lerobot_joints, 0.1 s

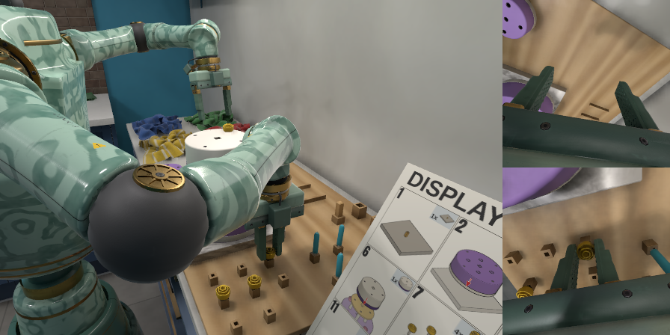R joints 73 55 -79 110 -138 104 105, 440 -265 48, 0 0 -100, 99 10 0, 22. L joints 106 52 -95 113 -110 96 -38, 451 194 193, 5 -18 -98, 94 34 -1, 80. Torso joints 342. Base. Camera 256 -721 431, 29 87 -40, 95 -32 -1
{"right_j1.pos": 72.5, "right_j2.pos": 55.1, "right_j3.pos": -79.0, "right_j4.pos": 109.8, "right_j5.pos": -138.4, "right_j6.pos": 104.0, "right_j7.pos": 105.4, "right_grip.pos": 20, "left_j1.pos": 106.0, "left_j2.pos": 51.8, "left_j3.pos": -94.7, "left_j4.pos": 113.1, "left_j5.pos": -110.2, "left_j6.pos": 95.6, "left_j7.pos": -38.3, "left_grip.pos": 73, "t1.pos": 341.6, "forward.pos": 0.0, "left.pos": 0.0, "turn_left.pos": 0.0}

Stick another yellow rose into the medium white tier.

{"right_j1.pos": 74.4, "right_j2.pos": 55.5, "right_j3.pos": -78.7, "right_j4.pos": 110.8, "right_j5.pos": -137.8, "right_j6.pos": 106.1, "right_j7.pos": 104.9, "right_grip.pos": 0, "left_j1.pos": 106.0, "left_j2.pos": 51.9, "left_j3.pos": -94.7, "left_j4.pos": 113.1, "left_j5.pos": -110.2, "left_j6.pos": 95.6, "left_j7.pos": -38.3, "left_grip.pos": 73, "t1.pos": 341.7, "forward.pos": -0.1, "left.pos": 0.0, "turn_left.pos": 0.0}
